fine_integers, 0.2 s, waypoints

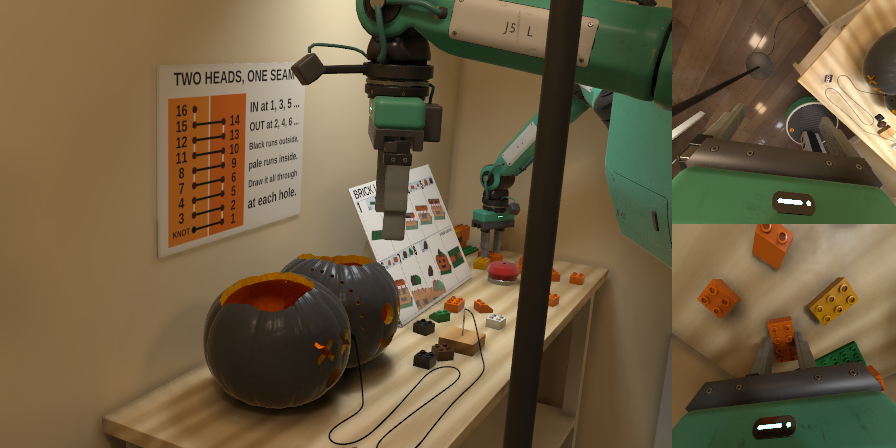R 176 -851 780, 0 0 -100, 86 51 -1, 30. L 566 417 1164, 0 0 -100, 0 -100 0, 110. Base. Camera 636 1219 1345, -2 -97 -24, -100 1 5
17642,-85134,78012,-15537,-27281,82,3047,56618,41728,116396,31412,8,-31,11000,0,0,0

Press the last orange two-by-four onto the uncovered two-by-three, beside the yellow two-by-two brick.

17661,-85139,78776,-15533,-27276,78,23,56645,41710,116392,31396,8,-30,11000,1,6,-1
